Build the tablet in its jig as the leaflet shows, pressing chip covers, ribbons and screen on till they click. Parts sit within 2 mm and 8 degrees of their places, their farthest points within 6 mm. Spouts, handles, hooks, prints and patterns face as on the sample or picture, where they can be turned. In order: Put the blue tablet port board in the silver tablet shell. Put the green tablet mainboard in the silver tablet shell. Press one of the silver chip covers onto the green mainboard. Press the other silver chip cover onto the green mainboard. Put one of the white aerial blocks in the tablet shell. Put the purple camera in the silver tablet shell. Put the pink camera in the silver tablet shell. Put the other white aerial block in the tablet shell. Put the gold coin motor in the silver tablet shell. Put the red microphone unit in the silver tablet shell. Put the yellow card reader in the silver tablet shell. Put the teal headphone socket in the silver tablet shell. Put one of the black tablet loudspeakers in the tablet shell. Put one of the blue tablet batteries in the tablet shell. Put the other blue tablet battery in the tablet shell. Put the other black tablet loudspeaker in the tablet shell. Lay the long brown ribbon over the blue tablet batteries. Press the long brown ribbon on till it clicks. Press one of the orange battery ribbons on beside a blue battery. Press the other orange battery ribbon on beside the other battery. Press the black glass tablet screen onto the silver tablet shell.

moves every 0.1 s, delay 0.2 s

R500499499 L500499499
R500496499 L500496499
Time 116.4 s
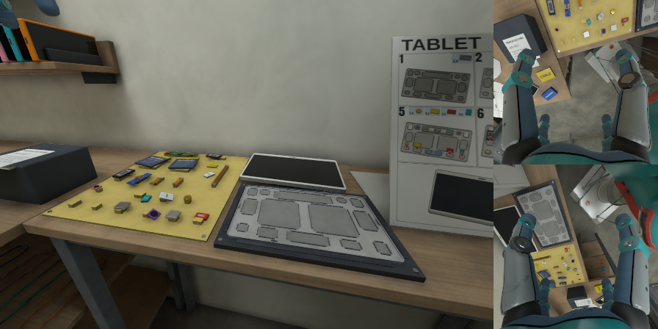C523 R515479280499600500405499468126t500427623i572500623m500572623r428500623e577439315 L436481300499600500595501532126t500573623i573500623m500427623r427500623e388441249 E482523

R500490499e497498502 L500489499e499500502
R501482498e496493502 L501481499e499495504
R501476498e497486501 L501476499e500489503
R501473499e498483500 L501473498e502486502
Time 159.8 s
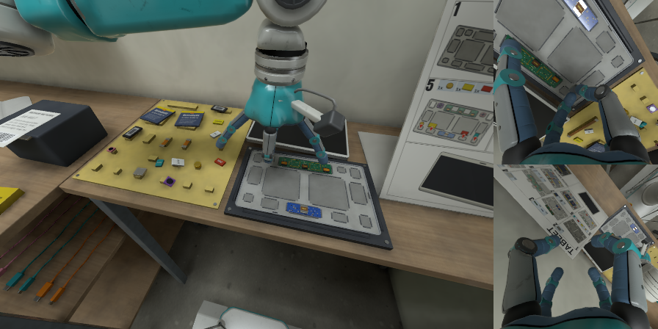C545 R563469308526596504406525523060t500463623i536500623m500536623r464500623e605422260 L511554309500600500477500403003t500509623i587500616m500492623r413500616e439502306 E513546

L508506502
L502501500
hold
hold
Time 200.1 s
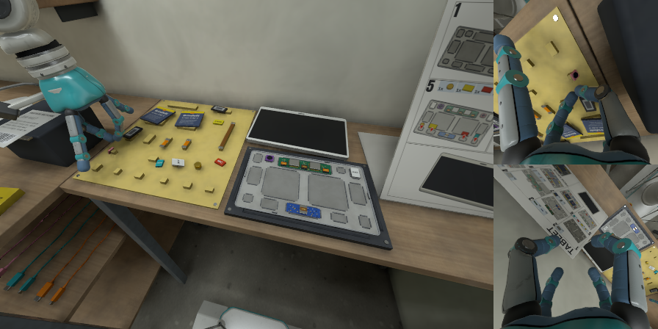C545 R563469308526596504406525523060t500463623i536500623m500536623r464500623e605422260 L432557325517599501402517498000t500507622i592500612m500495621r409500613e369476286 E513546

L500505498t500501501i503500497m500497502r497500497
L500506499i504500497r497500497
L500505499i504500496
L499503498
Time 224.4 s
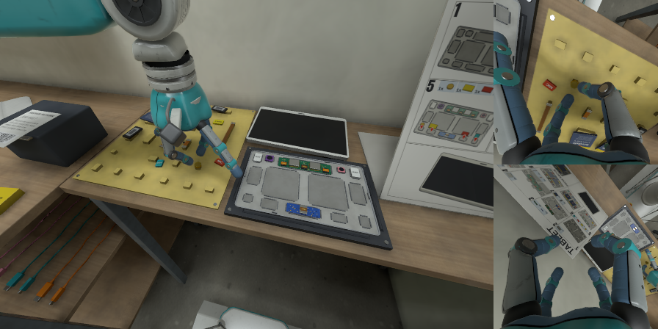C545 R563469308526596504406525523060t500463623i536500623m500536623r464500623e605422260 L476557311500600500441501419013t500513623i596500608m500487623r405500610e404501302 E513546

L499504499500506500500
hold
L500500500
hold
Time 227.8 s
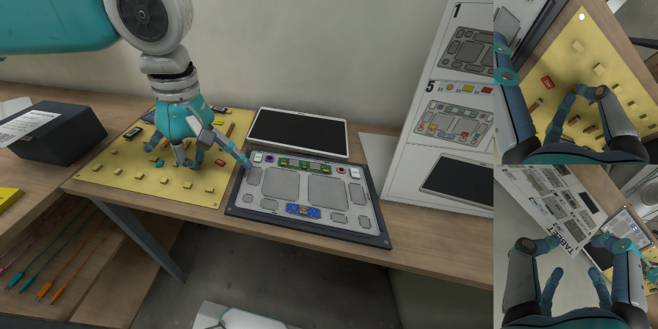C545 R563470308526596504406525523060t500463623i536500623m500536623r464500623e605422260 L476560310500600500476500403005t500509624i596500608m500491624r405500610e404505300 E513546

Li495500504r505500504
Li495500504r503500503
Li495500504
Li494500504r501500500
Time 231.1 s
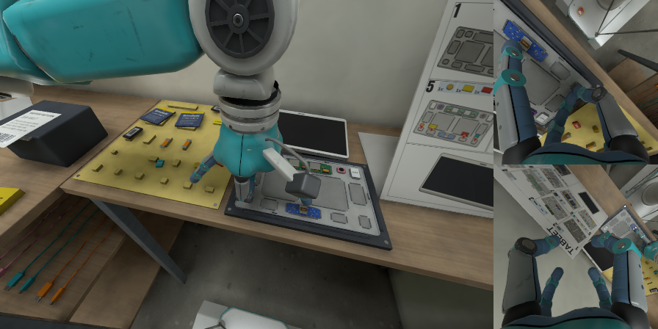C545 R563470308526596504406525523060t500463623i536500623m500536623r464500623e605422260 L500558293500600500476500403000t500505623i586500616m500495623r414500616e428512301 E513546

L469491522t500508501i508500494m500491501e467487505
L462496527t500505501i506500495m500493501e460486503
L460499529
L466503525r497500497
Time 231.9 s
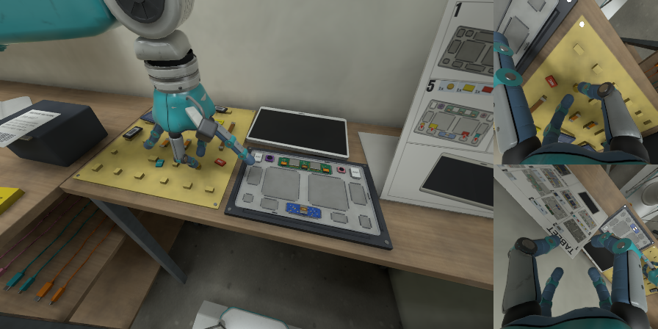C545 R563469308526596504406525523060t500463623i536500623m500536623r464500623e605422260 L476556310500600500476500403013t500513623i596500609m500487623r408500612e405504301 E513546

Lr498500498
hold
L500501499r496500497
L500505500
L500506499
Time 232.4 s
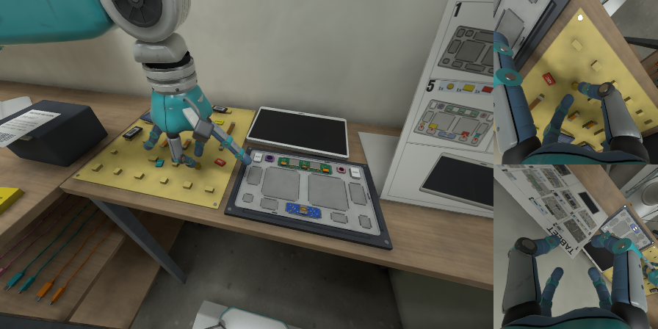C545 R563469308526596504406525523060t500463623i536500623m500536623r464500623e605422260 L476557310500600500476500403013t500513623i596500609m500487623r410500614e404504301 E513546

L500504499r497500497
L500502499r497500497
Lr497500497
Lr498500498
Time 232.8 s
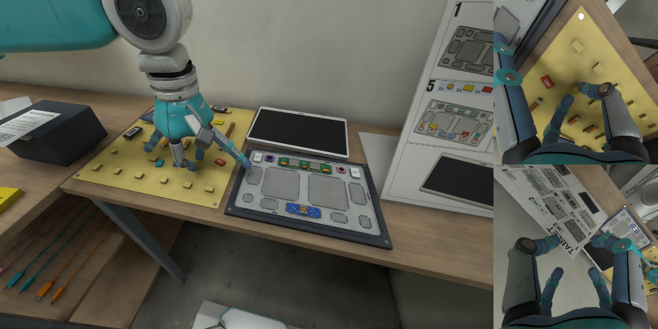C545 R563469308526596504406525523060t500463623i536500623m500536623r464500623e605422260 L476559310500600500476500403013t500513623i596500609m500487623r407500611e404505300 E513546

Lt500496500m500504500r497500497
Lt500495500m500505500
Lt500495500
Lt500495500m500505500
Lt500497498m500504497
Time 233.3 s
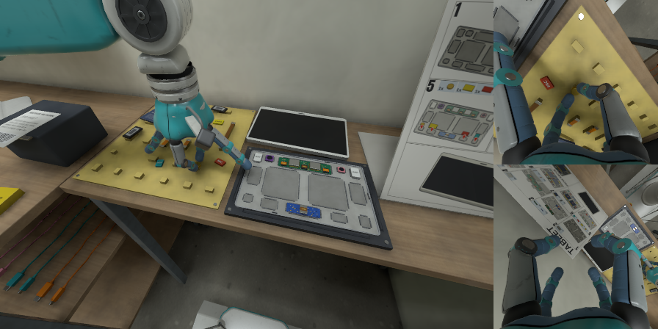C545 R563469308526596504406525523060t500463623i536500623m500536623r464500623e605422260 L476560310500600500476500403008t500510623i596500609m500489623r408500612e404505300 E513546

Lt500495496i497500503m500509494r499500499
Lt500494496i495500504m500510494r501500501
Lt500495498i495500504m500508497r503500502
Li495500504r503500502
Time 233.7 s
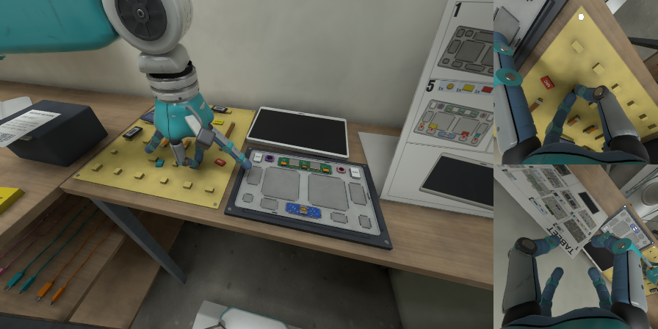C545 R563469308526596504406525523060t500463623i536500623m500536623r464500623e605422260 L476559310500600500476500403000t500507622i596500609m500493622r408500612e404505300 E513546

Li495500504r503500502
Li495500504r505500503
Li495500504r505500503
Li498500502r505500503
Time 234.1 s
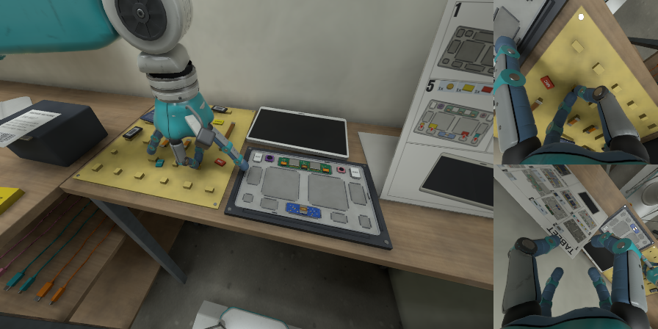C545 R563469308526596504406525523060t500463623i536500623m500536623r464500623e605422260 L476559310500600500476500403000t500506623i590500614m500493623r412500615e404505301 E513546

Lm500507496r505500503
L499499500t500496498i501500499m500506497
L499497500r502500501
L500493499i504500497m500505497r499500500
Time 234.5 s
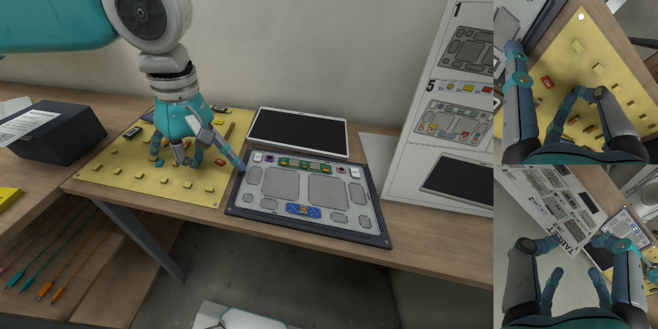C545 R563469308526596504406525523060t500463623i536500623m500536623r464500623e605422260 L476559310500600500476500403000t500506623i585500617m500493623r417500618e404505300 E513546

L500490499t500497498r498500499
L500492499r498500498
Li504500497r497500498
Li504500497m500504498r498500498
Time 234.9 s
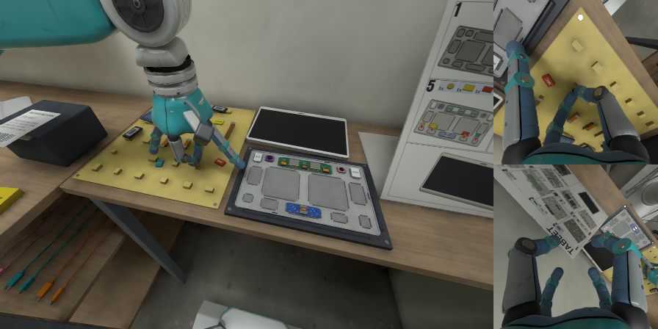C545 R563469308526596504406525523060t500463623i536500623m500536623r464500623e605422260 L476557310500600500476500403000t500506623i585500617m500493623r417500619e404504301 E513546

hold
Lt500497499i504500497r499500499
L503495497
L508491494
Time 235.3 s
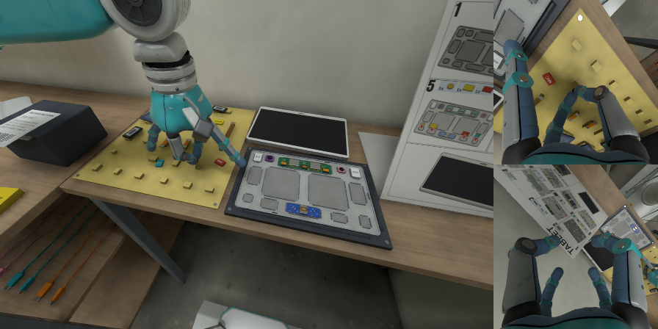C545 R563469308526596504406525523060t500463623i536500623m500536623r464500623e605422260 L476557310500600500476500403000t500507623i587500616m500493623r416500617e404504301 E513546

L517491487r499500500
L525494480
L532496476
L535498474
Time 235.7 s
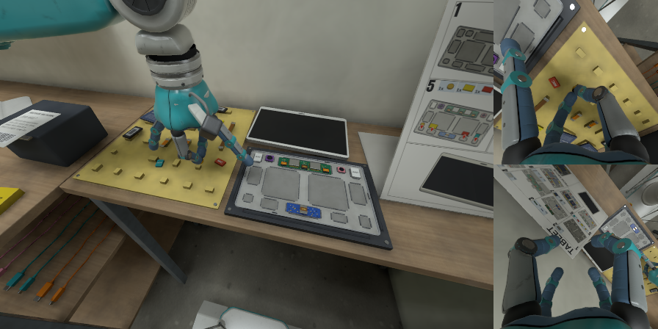C545 R563469308526596504406525523060t500463623i536500623m500536623r464500623e605422260 L480554307500600500476500403000t500506623i588500615m500493623r415500616e408504302 E513546

L533501474
L529504477
L519508485
L509511492
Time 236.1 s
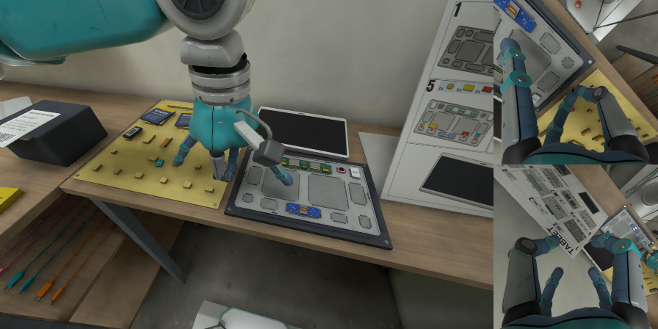C545 R563469308526596504406525523060t500463623i536500623m500536623r464500623e605422260 L494554297500600500476500403000t500506623i588500615m500493623r414500617e423508303 E513546

L503508496
L501502499
hold
hold
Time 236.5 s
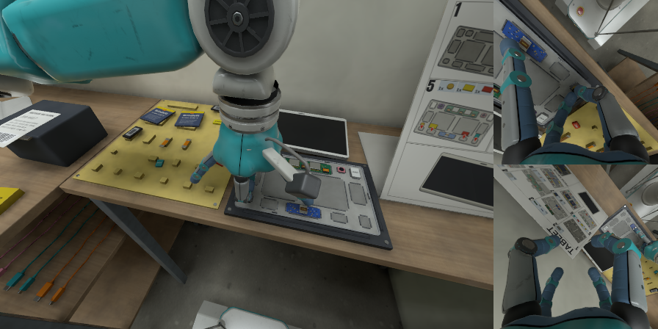C545 R563469308526596504406525523060t500463623i536500623m500536623r464500623e605422260 L500558292500600500476500403000t500506623i588500615m500493623r414500617e428511301 E513546

L499500499
L499501500
L500501500
L500501499
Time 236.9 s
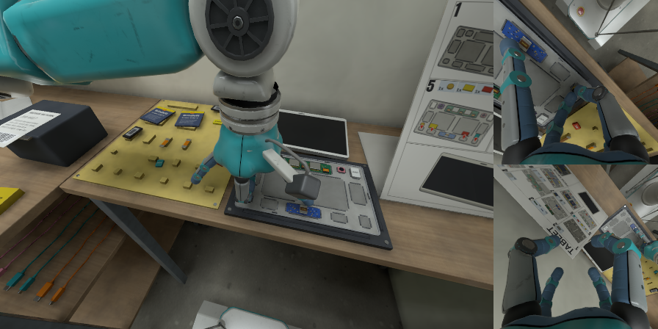C545 R563469308526596504406525523060t500463623i536500623m500536623r464500623e605422260 L500559292500600500476500403000t500506623i588500615m500493623r414500617e428512301 E513546

hold
hold
hold
Lt500498498i503500497m500503498r499500499
Lt500501499m500499499r495500496
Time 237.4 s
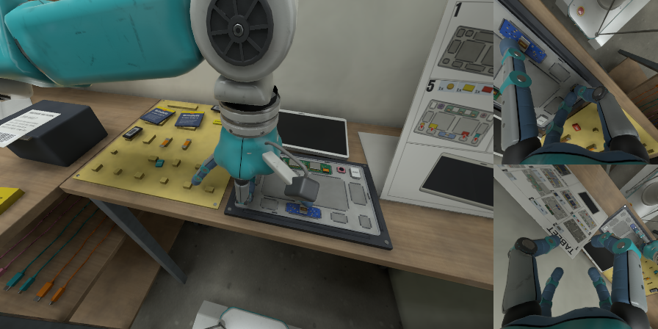C545 R563469308526596504406525523060t500463623i536500623m500536623r464500623e605422260 L500559293500600500476500403000t500506623i588500615m500493623r414500617e428512301 E513546

Lt500505500m500495500r491500493
Lt500506501i509500492m500494501r491500493
Lt500506501r493500495
hold
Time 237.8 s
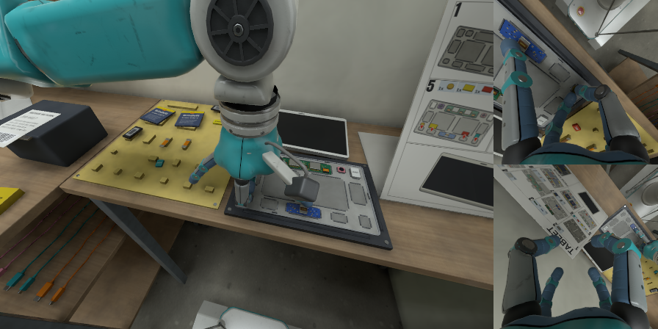C545 R563469308526596504406525523060t500463623i536500623m500536623r464500623e605422260 L500559293500600500476500403004t500509622i588500615m500491622r409500612e428512301 E513546

Lt500501500
Li503500497m500499500
Li503500497
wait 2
L499492501500501500500
L497485504500504500500
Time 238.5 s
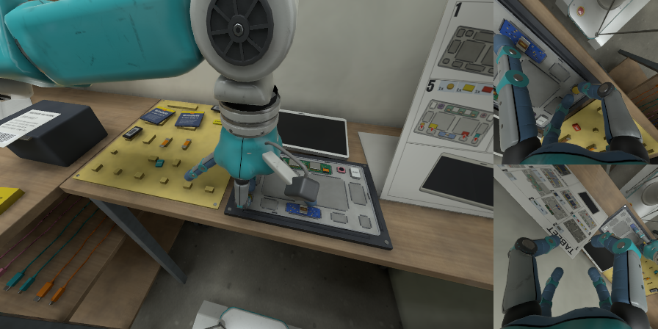C545 R563469308526596504406525523060t500463623i536500623m500536623r464500623e605422260 L500559293500600500476500403013t500513623i593500612m500487623r404500608e428512301 E513546

L491486514500508500500
L484491524500512500500
L481495529500514500500
L480498530500514500500
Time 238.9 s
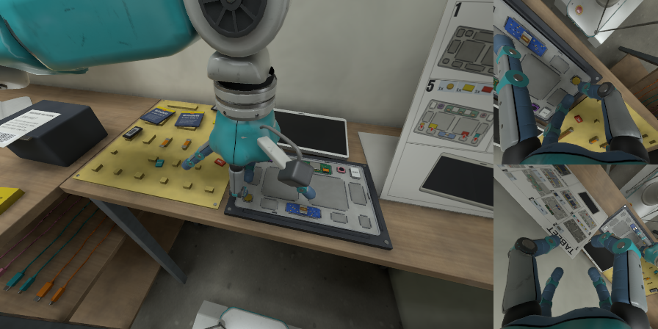C545 R563469308526596504406525523060t500463623i536500623m500536623r464500623e605422260 L498555295500600500470500405013t500513623i593500612m500487623r404500608e426509303 E513546

L481501529500514500500e480485505
L483504527500513500500
L488508518500510500500
L494511508501506500500
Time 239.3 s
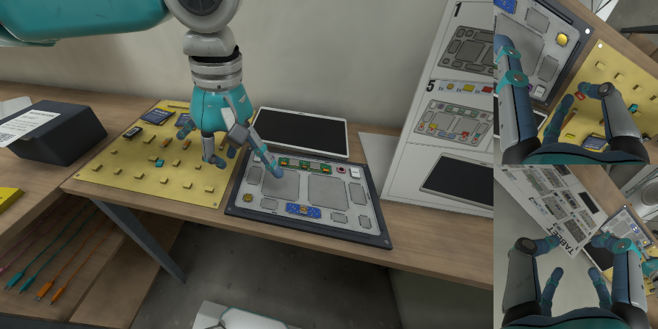C545 R563469308526596504406525523060t500463623i536500623m500536623r464500623e605422260 L489555309500600500450500413013t500513623i593500612m500487623r404500608e417502305 E513546

L498507501
hold
hold
hold
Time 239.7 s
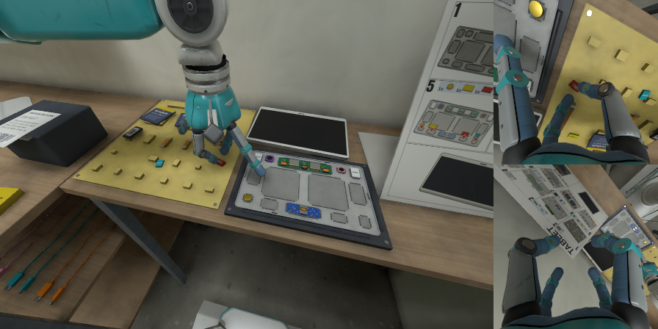C545 R563470308526596504406525523060t500463623i536500623m500536623r464500623e605422260 L486559314500600501442501419013t500513623i593500612m500487623r404500608e414502305 E513546

L500503499
L500506499
L500505499500499500500
L500503500
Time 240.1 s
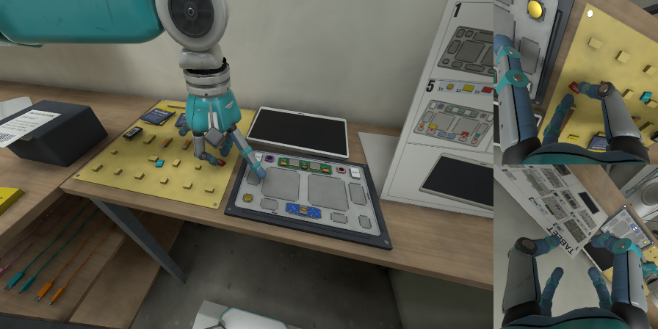C545 R563469308526596504406525523060t500463623i536500623m500536623r464500623e605422260 L486560314500600501442501419013t500513623i593500612m500487623r404500608e414502305 E513546

hold
hold
Lt500496500m500504500
Lt500495500
Lt500495500m500505500
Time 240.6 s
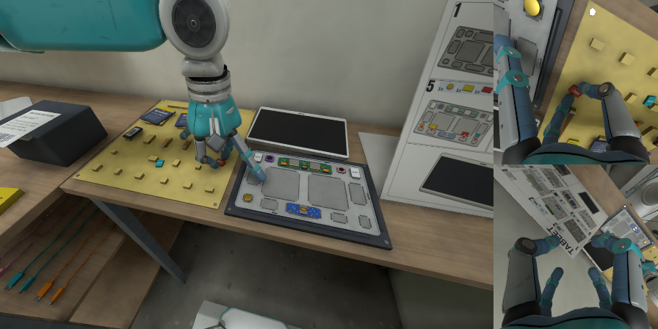C545 R563469308526596504406525523060t500463623i536500623m500536623r464500623e605422260 L486562314500600501442501418013t500513623i593500612m500487623r404500608e414503305 E513546

Lt500498500
Lt500497498i503500497m500505497r501500501
Lt500494496i500500499m500509495r504500503
Li498500502m500508495r505500504
Lt500495498i497500502m500507497r505500504
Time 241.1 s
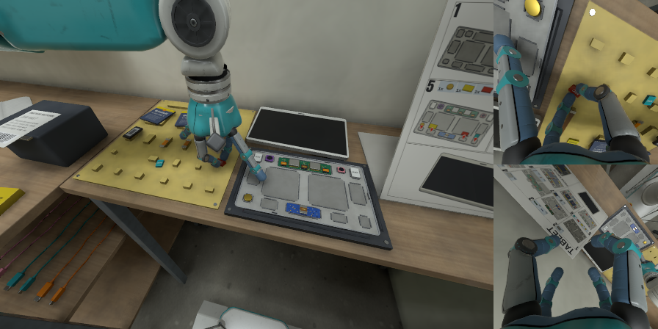C545 R563469308526596504406525523060t500463623i536500623m500536623r464500623e605422260 L486561314500600501442501418006t500510624i593500612m500490624r404500608e414503305 E513546

Li497500502m500506497r505500504
Lr505500504
Li496500503r506500504
Li495500503r506500504
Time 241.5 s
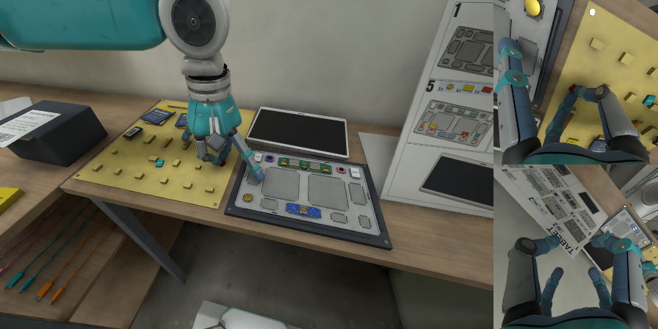C545 R563469308526596504406525523060t500463623i536500623m500536623r464500623e605422260 L486561314500600501442501418000t500506622i589500615m500493622r409500613e414503305 E513546

hold
Li498500501r505500503
L500498499i498500501m500505497r503500502
L500496499t500498499m500504498r502500501
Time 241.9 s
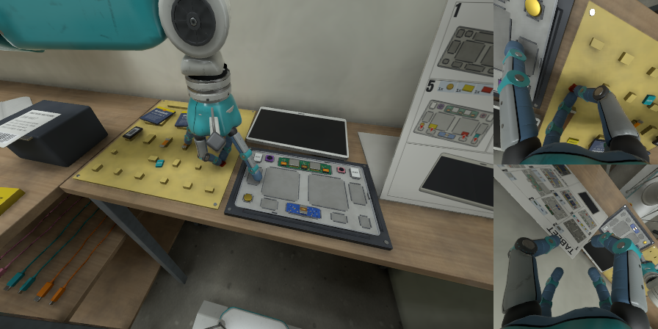C545 R563469308526596504406525523060t500463623i536500623m500536623r464500623e605422260 L486561314500600501442501418000t500506622i584500618m500493622r415500617e414503305 E513546

L500493500i499500500
L499490500i501500499r499500499
Lr498500498
L500497499t500498499i503500499m500503499r497500498
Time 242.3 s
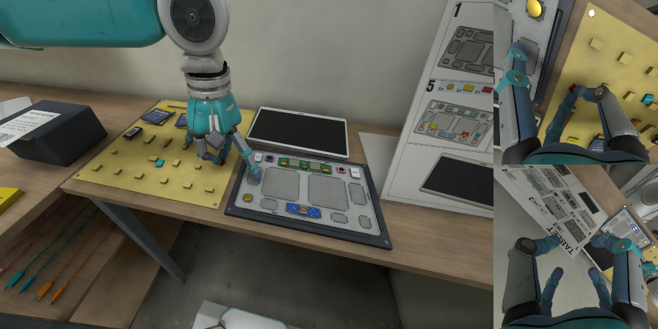C545 R563469308526596504406525523060t500463623i536500623m500536623r464500623e605422260 L486560314500600501443500418000t500506622i582500619m500493622r419500619e414502305 E513546

Li502500499
hold
L501498498i501500499r498500499
L502492497
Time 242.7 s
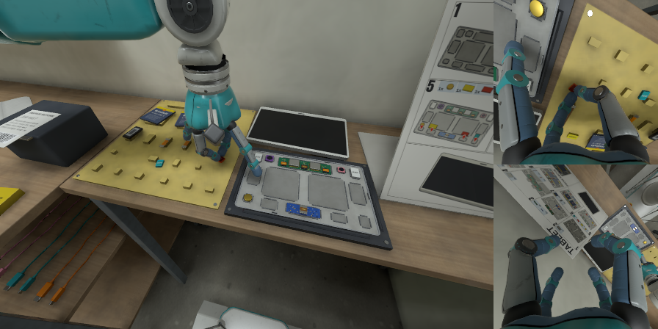C545 R563469308526596504406525523060t500463623i536500623m500536623r464500623e605422260 L486559314500600501443501418000t500506622i585500617m500493622r416500617e414502305 E513546

L506487495500498500500
L517487488500495500500
L530491481500493500500
L538494476500492500500
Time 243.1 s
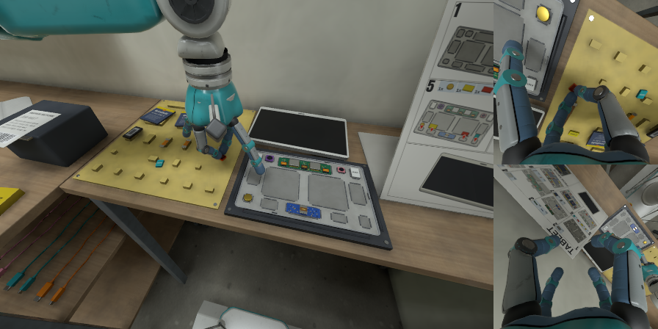C545 R563469308526596504406525523060t500463623i536500623m500536623r464500623e605422260 L487556313500600501444501417000t500506622i586500617m500493622r414500616e415501306 E513546

L541497473500491500500
L542498472500491500500
L543499472500491500500
L542499472500490500500
